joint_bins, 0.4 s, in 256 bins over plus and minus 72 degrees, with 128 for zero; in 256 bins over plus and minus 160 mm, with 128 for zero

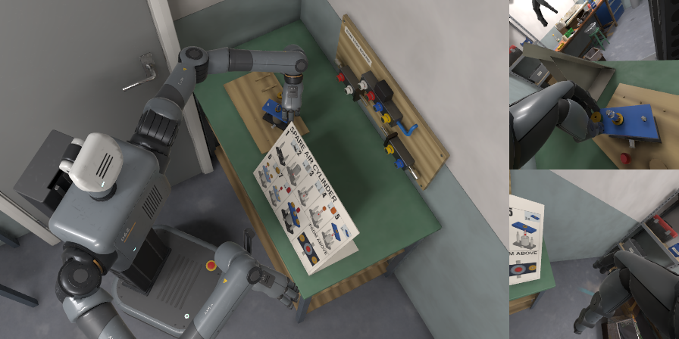R joints 71 46 -59 112 -130 89 -105, 504 0 296, 0 0 -100, 100 0 0, 96, tips 17 -13 122, 29 106 124, 6 107 125, -18 107 121. L joints -25 72 16 73 114 -84 -104, 288 622 106, 2 1 -100, -37 93 1, 17, tips 18 -30 123, 25 -66 124, 6 -61 124, -13 -41 62. Torso joints 732. Camera 621 -265 1745, -20 35 -91, 91 41 -4

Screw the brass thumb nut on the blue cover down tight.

128 128 128 129 128 129 128 255 128 128 128 128 128 128 128 128 128 128 128 128 158 130 100 116 108 97 73 0 129 125 126 127 130 127 128 129 128 128 128 127 128
